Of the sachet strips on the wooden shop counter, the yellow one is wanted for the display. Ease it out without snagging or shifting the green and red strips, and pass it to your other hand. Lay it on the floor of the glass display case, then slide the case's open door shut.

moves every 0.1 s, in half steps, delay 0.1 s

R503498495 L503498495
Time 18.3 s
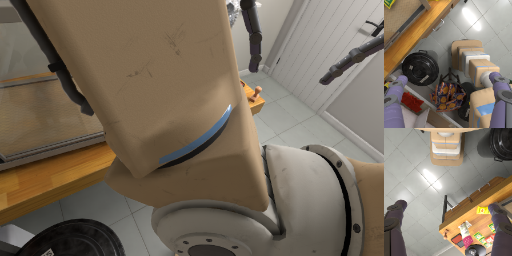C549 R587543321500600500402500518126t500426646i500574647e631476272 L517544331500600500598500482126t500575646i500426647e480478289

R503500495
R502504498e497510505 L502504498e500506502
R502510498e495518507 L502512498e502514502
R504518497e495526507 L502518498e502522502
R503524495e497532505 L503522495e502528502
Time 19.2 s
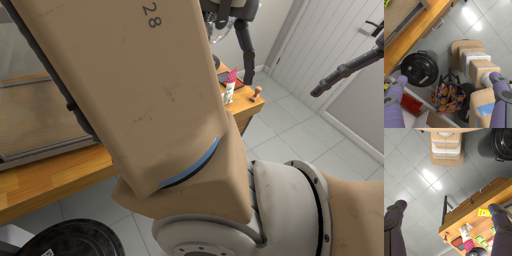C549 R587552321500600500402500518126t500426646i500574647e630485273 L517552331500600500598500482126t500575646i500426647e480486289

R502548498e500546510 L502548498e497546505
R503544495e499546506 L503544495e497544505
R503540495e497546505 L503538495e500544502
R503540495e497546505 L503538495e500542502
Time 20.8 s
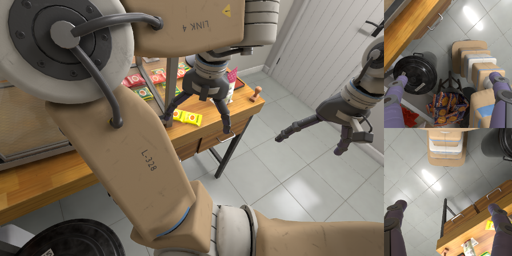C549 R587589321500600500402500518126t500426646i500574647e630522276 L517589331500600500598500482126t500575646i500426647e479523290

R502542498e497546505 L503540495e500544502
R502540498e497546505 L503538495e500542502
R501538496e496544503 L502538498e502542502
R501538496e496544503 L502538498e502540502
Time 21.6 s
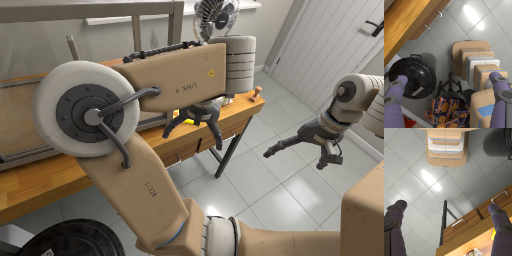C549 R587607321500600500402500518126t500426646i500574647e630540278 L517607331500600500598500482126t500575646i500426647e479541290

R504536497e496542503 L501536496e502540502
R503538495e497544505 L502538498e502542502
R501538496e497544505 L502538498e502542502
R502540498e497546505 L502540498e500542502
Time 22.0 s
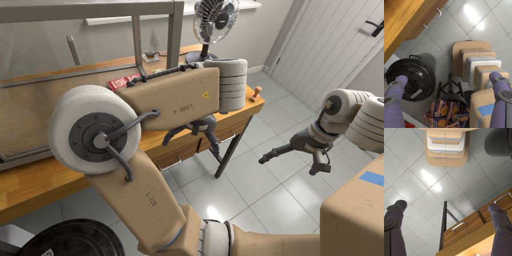C549 R587616321500600500402500518126t500426646i500574647e630549278 L517616331500600500598500482126t500575646i500426647e479549290

R502542498e497546507 L502542498e500544502
R502542498e499546506 L504540497e502542502
R502540498e499544506 L504538497e502542502
R503538495e497544505 L501538496e500540502
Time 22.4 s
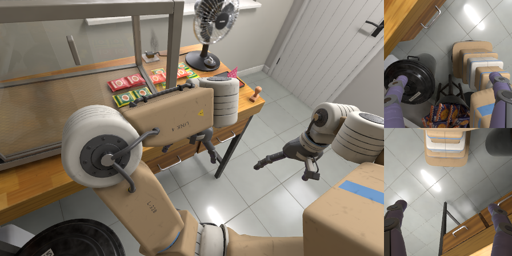C549 R587625321500600500402500518126t500426646i500574647e631559279 L517625331500600500598500482126t500575646i500426647e479558290

R503538495e497544507 L501540496e500542502
R502540498e500544508 L502540498e500542502
R502540498e497544507 L502538498e502540502
R502538498e497544507 L502536498e502540500
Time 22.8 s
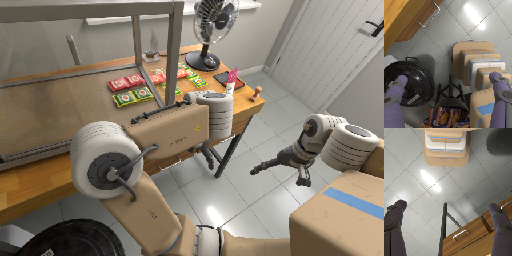C549 R587634321500600500402500518126t500426646i500574647e631568280 L517634331500600500598500482126t500575646i500426647e479567289

R501532496e495542503 L501532496e504538499
R501528496e492542500 L501526496e507538496
R502520498e492534500 L502520498e508528498
R504514497e494522501 L504512497e504518501
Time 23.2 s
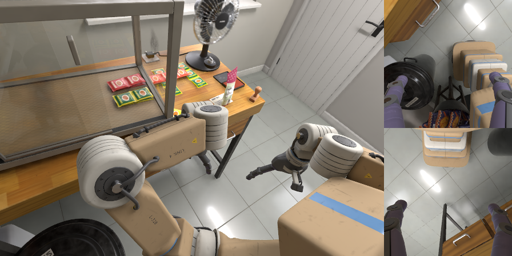C549 R587641321500600500402500518126t500426646i500574647e630576281 L517641331500600500598500482126t500575646i500426647e479575289

Re497512505 L504506497e500508502
hold
hold
hold
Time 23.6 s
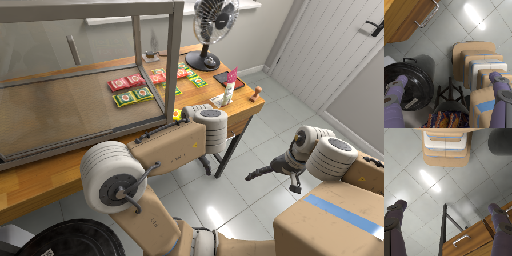C549 R587643321500600500402500518126t500426646i500574647e630579281 L517643331500600500598500482126t500575646i500426647e480578288

Rt500504500i500496500 L502500502502500500500t500496500i500505500
Rt500512500i500488500 L503502505504500497500t500488500i500512500
L503504514507500493500t500488500i500512500
Rt500510499i500490499 L504506522508502490500t500490500i500511500
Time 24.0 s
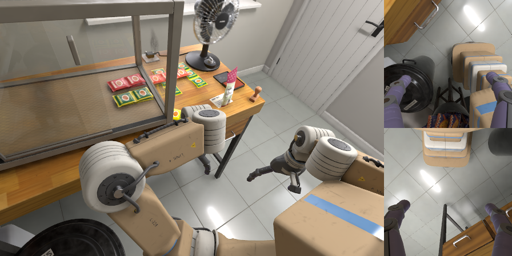C549 R587643321500600500402500518115t500434647i500566647e630579281 L517644332502600501598499482116t500567646i500434647e479578288

Rt500507500i500490500 L506508529512502487500t500493500i500511500
R502500498t500506500i500489500 L510510537513502485500t500495500i500511500
Rt500505500i500488500 L512512547517502484500t500495500i500511500
Rt500506500i500489500 L515514554521500481500t500494500i500511500
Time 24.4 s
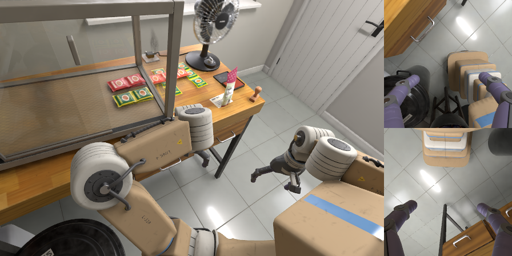C549 R587643321500600500402500518093t500443646i500553647e630579281 L519646339511599509598491480093t500557646i500447647e474582291

Rt500507500i500489500 L519514561523500481500t500493500i500504500
Rt500508500i500488500 L520514565523502481500t500492500i500504500
Rt500508500i500488500 L523510571523500483500t500492500i500503500
Rt500508500i500488500 L525508572525500485500t500501500i500507500
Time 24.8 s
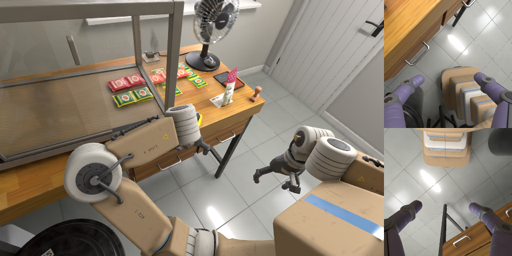C549 R587643321500600500402500518071t500452646i500540647e630579281 L523650354525594524596481477077t500549646i500455647e468588295

Rt500508500i500495500 L527506572524498487500t500489499i500525496
Rt500508500i500495500 L527506574524498489500t500498500i500500499
Rt500511500i500497500 L525504572522496489500t500497500i500494500
Rt500503500i500494499 L521502573523496491500t500501500i500488501
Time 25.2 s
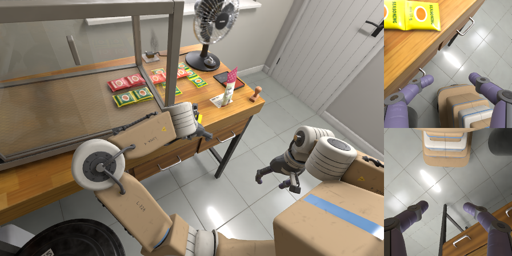C549 R587643321500600500402500518053t500462646i500532647e630579281 L528652370532586539594476475059t500542646i500466646e467591301

Rt500514497i500477493 L517500574523496491500t500501500
Rt500503499i500496499 L516500576523494493500i500498500
Rt500515497i500484496 L513500573521494494500
Rt500498501i500511503 L510500567521494494500e507522533
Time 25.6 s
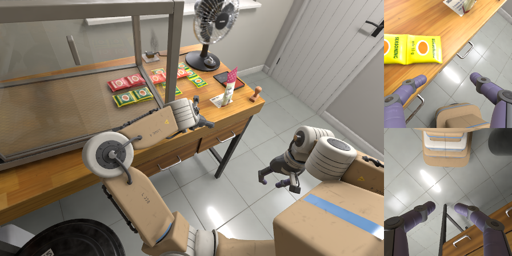C549 R587643321500600500402500518030t500472645i500519644e630579281 L532652387535578552593475475069t500544646i500458646e470594307

L506500558519494494500
Rt500494502 L502498549516494497500
Ri500506501 L502498538512496498500
L502498530510498498500
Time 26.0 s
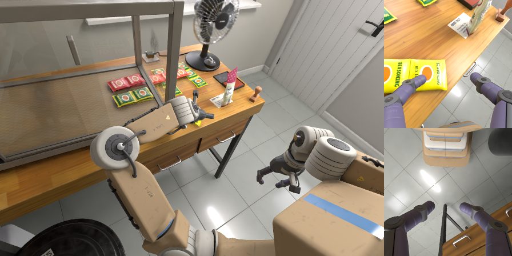C549 R587643321500600500402500518040t500471646i500527646e630579281 L532653400535570562594474476070t500544646i500457646e472597313

L502498520508498498500
L500498512506498499500
L501496504
L502496500
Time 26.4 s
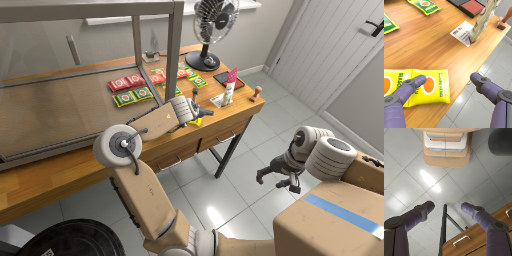C549 R587643321500600500402500518041t500470646i500528647e630579281 L532653404535567566594474476070t500544646i500457646e473598315

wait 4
R503498495 L503496495
R505496493 L503494493
hold
hold
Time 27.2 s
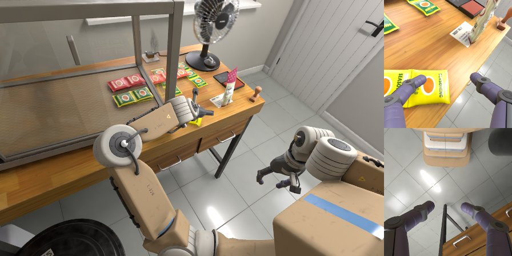C549 R587643321500600500402500518041t500470646i500528647e630579281 L533653404535567566594474476070t500544646i500457646e473598315

L502496498
hold
L502498498
L502502498
L501510496498502500500
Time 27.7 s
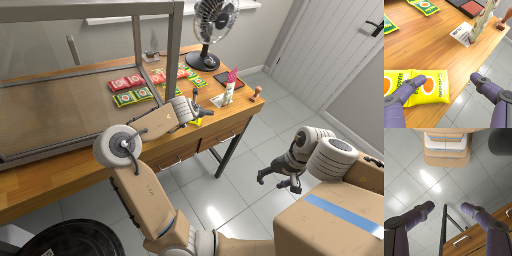C549 R587643320500600500402500518041t500470646i500528647e630579281 L533653404535567566594474476070t500544646i500457646e472598315

L503518495498504500500
L503524495498504498500
L501528496498504498500
L502524498498504500500
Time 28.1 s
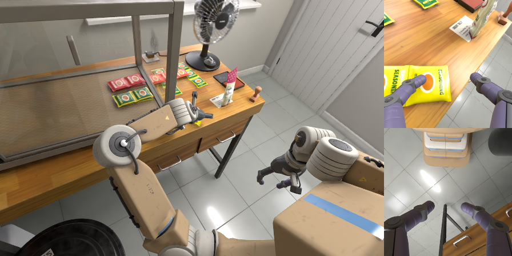C549 R587643320500600500402500518041t500470646i500528647e630579281 L533657403537568564593473474070t500544646i500457646e472600316

L502520498
L502512498
L502506498
L502504498
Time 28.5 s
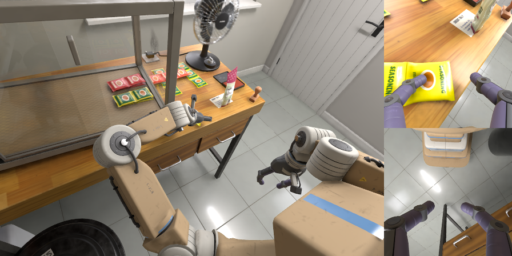C549 R587643320500600500402500518041t500470646i500528647e630579281 L533661403538568563593474473069t500544646i500458646e471601317

L505502497500502500500
L509502494i500498501
L515502493500504498500
L523502493500504498500
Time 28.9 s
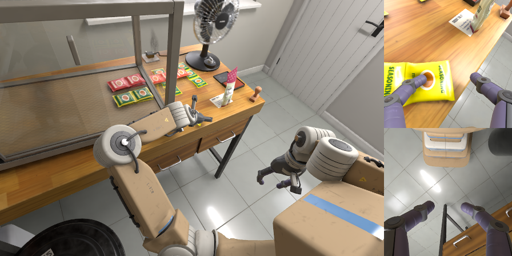C549 R587643320500600500402500518041t500470646i500528647e630579281 L534661403538568563592474472070t500544646i500457646e472601317

L527502492500506498500
L531502492
L531502492500506498500
L533504491500508498500i500503501
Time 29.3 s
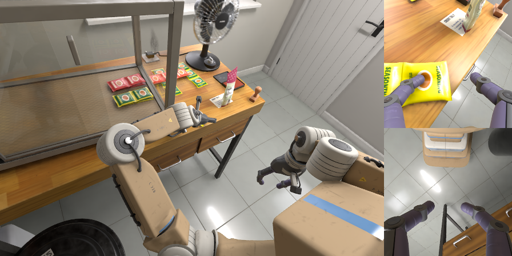C549 R587643320500600500402500518041t500470646i500528647e630579281 L539661402540567562591474469074t500544646i500454647e473601318

L532504489500508498500e507510513
L532504489500508498500i500505501
L531504490499508496500i500505500
L531504490501510496500
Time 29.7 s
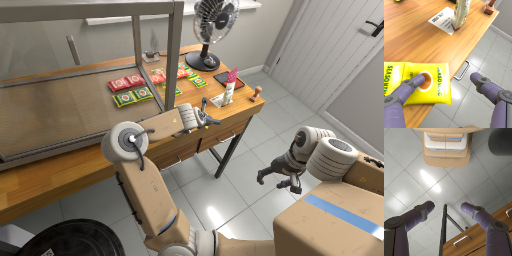C549 R587643320500600500402500518041t500470646i500528647e630579281 L545661401543566561590474464072t500544646i500455647e475601320

L531504490501510496500i500504500
L529502492502508498500
L527502492500508498500
L525502491500508498500
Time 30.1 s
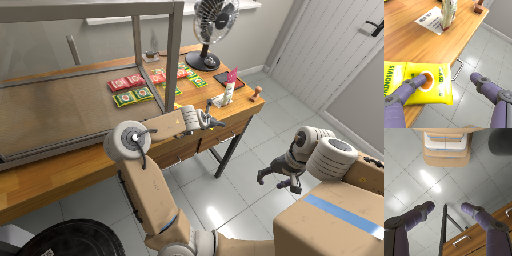C549 R587643320500600500402500518041t500470646i500528647e630579281 L550662400547565560587474458070t500544646i500457647e477601321

L519502492
L511502496500504498500
hold
hold
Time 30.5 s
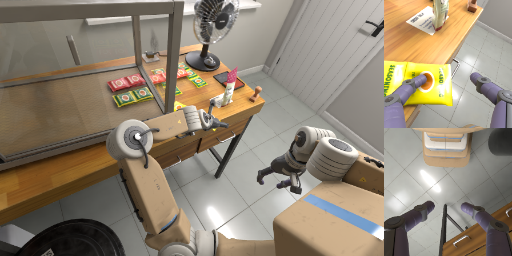C549 R587643320500600500402500518041t500470646i500528647e630579281 L553662399550564558586474455069t500544646i500458646e478601322

hold
hold
hold
hold
Li500501501
hold
hold
hold
hold
Li500500501
Li500499500
hold
hold
hold
hold
hold
hold
Li500499500
hold
hold
hold
hold
Li500499501
hold
Li500498501
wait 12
Li500497501
hold
Li500497500
hold
hold
hold
hold
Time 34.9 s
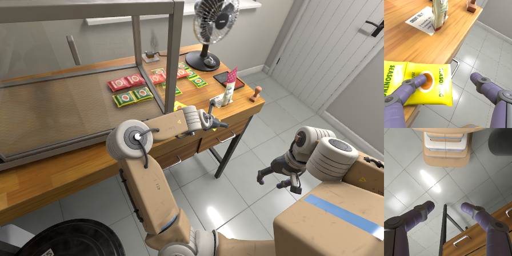C549 R587643320500600500402500518041t500470646i500528647e630579281 L553662399550564558585474455070t500544646i500457647e478601322

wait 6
Li500497501
hold
hold
hold
L502498498
L501494496
L501486496
L499476494500500498500
L496464489499498496500
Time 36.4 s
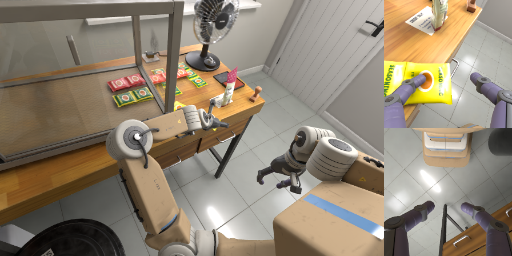C549 R587643321500600500402500518041t500470646i500528647e630579281 L553661399550564558585474455072t500544646i500455647e477601322

L492456481497496495500t500494500i500504500
L489454476492494489500t500488499i500510499
L484452473487492484500i500511499
L481452469481490479500t500493500i500511500
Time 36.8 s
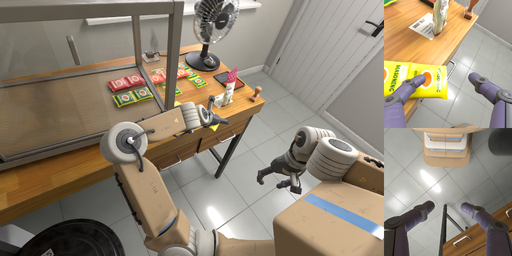C549 R587643320500600500402500518041t500470646i500528647e630579281 L551653396552564557585468458064t500538646i500458647e475599317

L481454467479488476500t500496500i500506500
L479456468476486474500t500496500i500505500e465514479
L481460467476486474500t500499500i500501500
L481468467476486474500t500492498i500512497
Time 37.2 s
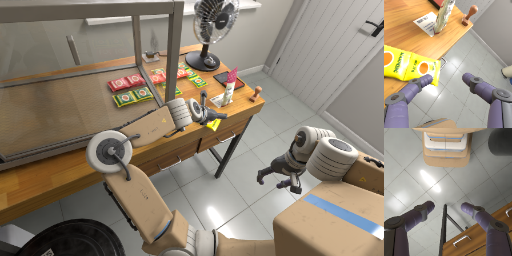C549 R587643320500600500402500518041t500470646i500528647e630579281 L546644390558562553581449472046t500530646i500468647e467600311

L481474467474488475500t500499500i500503500
L479478470474488475500t500492498i500512497
L479482470474488475500t500503501i500498501
L481486469475488477500i500497501
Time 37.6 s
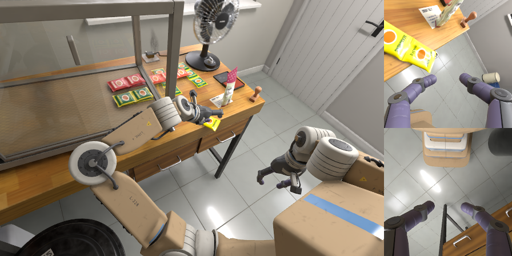C549 R587643320500600500402500518041t500470646i500528647e630579281 L542638383564560548571431490034t500526645i500475646e460604307

L481488469473488477500
L479492470473488477500
L480494471473488477500
L480498471472488475500
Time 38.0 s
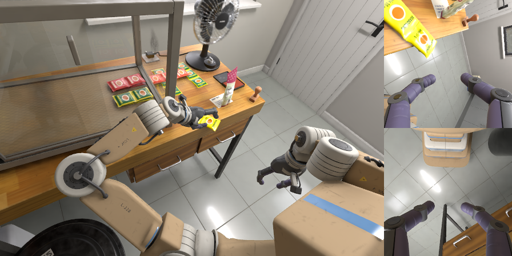C549 R587643320500600500402500518041t500470646i500528647e631579281 L538636377571556543558419511039t500528646i500472647e455609302

L482498471473488477500
R502500500500500502500 L482500471473490477500
R505500503501500504500 L482500473473490477500
R508502509502500508500 L482502473472490475500
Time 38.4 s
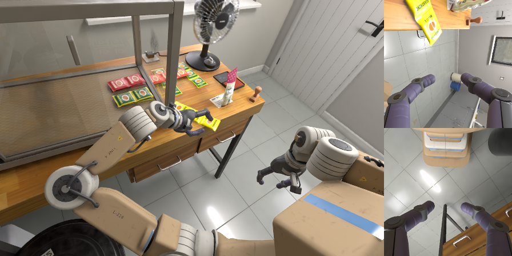C549 R587643321500600500402500518041t500470646i500528647e631579281 L533636371577551539541415532040t500529646i500472647e449617298

R509502514502500510500 L482504473473490477500
R510504520503502514500 L482504473473490477500
R512504526504502518500 L482506473471490477500
R513506532504502520500 L485506475473492477500
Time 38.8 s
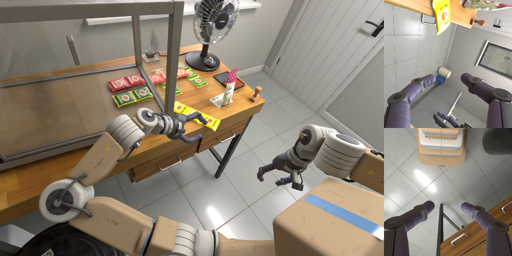C549 R588644324493600501402493518041t500470646i500528647e638580286 L529637366582545535523417552040t500529646i500472647e445627294

R514508540505502524500 L483506477473492477500
R511510545505502525500e562524534 L483506477471492477500
R508510547506504527500 L485508477471490477500
R502512551508504527500 L485510477473492477500
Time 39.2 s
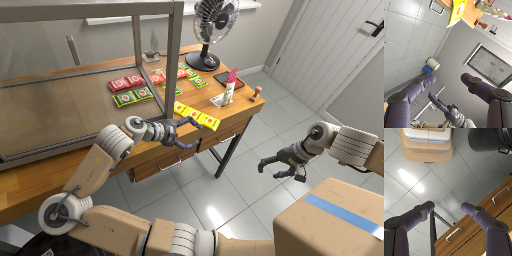C549 R590646333476597504405476519041t500470646i500528647e651584293 L525639361587537532505428569040t500529646i500472647e443637290

R499514553510504527500 L485508477473492477500
R493514555510506529500 L485508477471492477500
R489516555510506529500 L487508476470492475500e501546473
R483518557512508526500 L487510478470492475500e501544477
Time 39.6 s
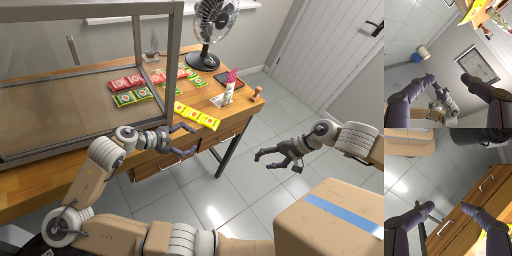C549 R589649345458590510412457520041t500470646i500529647e662592300 L522641357591528532489444582040t500529646i500472647e442648286

R478518560512508526500 L485512479471492477500e503542477
R472518561513510526500 L485510479473494477500e508546478
R470520561513510526500 L488512480473494477500
R465520560513510526500 L488510480472494475500
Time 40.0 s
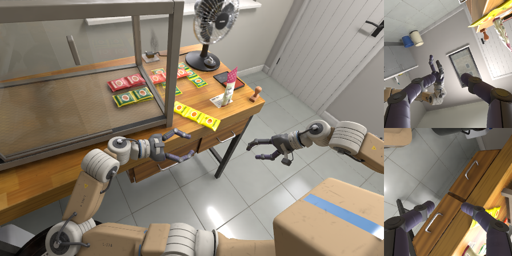C549 R584653358443580519423440521041t500470646i500529647e667601307 L519644353593519532476466591040t500529646i500472647e443659281

R465520558513510524500 L488512480471492477500
R461520559513512524500 L488512480470492475500
R461520557515512523500 L488512480472494475500
R463518550515512521500 L488512480473494477500
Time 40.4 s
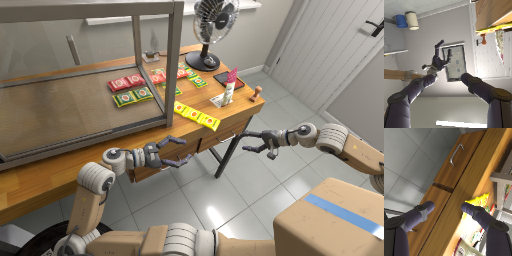C549 R575658372432567530436426521041t500470646i500529647e666612313 L516647349593509535466491594040t500529646i500472647e446669275

R467516546512512520500 L490512480473494477500
R469514539512510518500 L490512480472494475500
R474512532511508516500e482534512 L490512482472494475500
R478508523509508513500 L490512482472494475500
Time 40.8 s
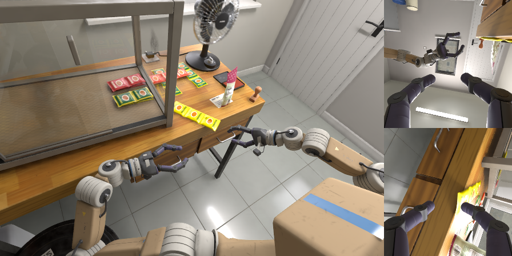C549 R568662382426554541449416519041t500470646i500529647e663622317 L513650346592499538462516591040t500529646i500472647e451678268

R485504517506506509500 L490512482473494477500
R490502510504504507500 L490512482473494477500
R493502506 L490512482472494475500
R498500502502502502500 L490512482475494479500
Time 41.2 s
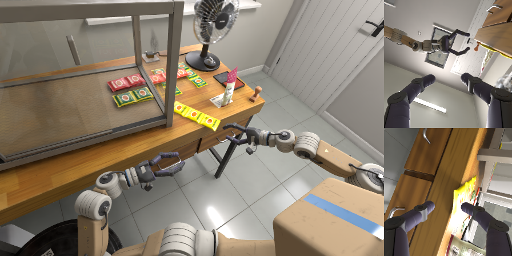C549 R564663387425546547456412517041t500470646i500529647e661627318 L510653343589492544463541583040t500529646i500472647e457686261

L493510485480496482500
L496506489485498487500
L498502492490498492500
hold
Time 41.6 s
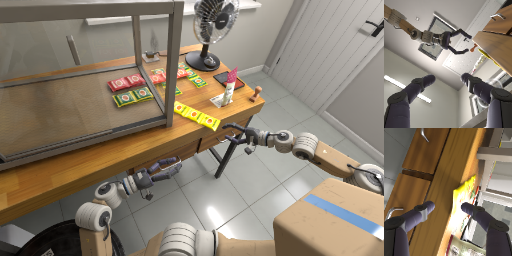C549 R564664388425545548457411516041t500470646i500529647e660628318 L508655340586486549467558574040t500529646i500472647e462690256

hold
hold
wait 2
R502494498
hold
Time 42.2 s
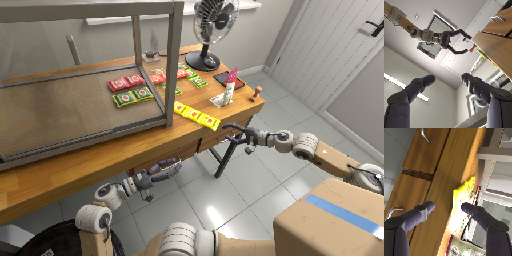C549 R564664388425545548457411516041t500470646i500529647e660628318 L508655340586486549468560573040t500529646i500472647e463691255

hold
hold
R498498498t500502500i500497500
R490500502t500507498i500491498
R482502510t500503499i500496499
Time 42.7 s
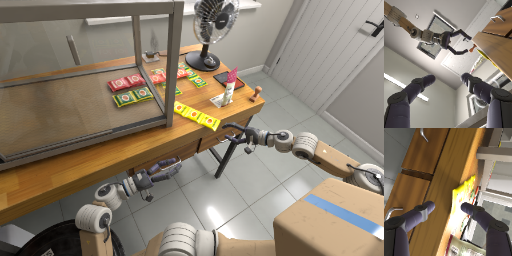C549 R563663388425545548457411516039t500471646i500527646e660627318 L508655340586486549468560573040t500529646i500472647e463691255

R475504515t500507498i500490497
R469504519t500498501i500503501
R465506519t500501501i500501501
R467506517t500501501i500499501
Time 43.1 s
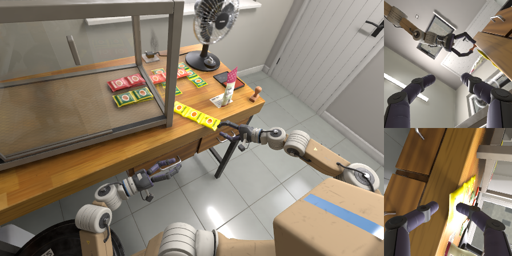C549 R557665392425546547457411516029t500476645i500522645e652629319 L508655340586486550468560573040t500529646i500472647e463691255

R473504516t500501501i500500501
R480502512t500504499i500494499
R485500507t500504500i500497500
R491498504t500505500i500496500
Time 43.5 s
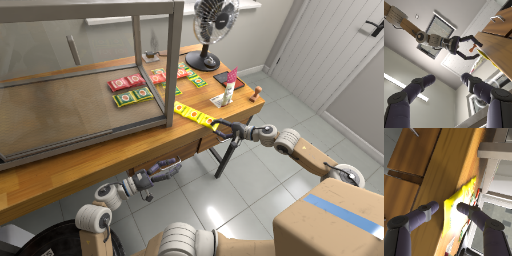C549 R551666396425546547457411516025t500478646i500520646e642631319 L508656340586486550468560573040t500529646i500472647e463691255

R494498501i500497501
Rt500504501i500497501
Rt500504500i500496500
Rt500505500i500495500
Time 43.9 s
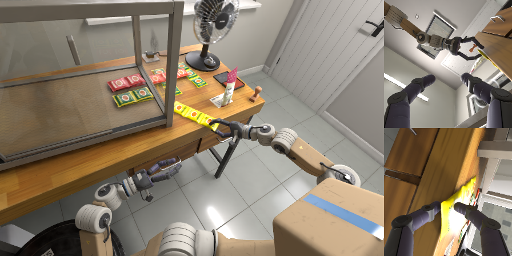C549 R550666397425545547457411516017t500483646i500517647e639632318 L508655340586486549468560573040t500529646i500472647e463691255

Rt500506500i500495500
Rt500505500i500495500
Rt500505500i500494500
Rt500506500i500494500
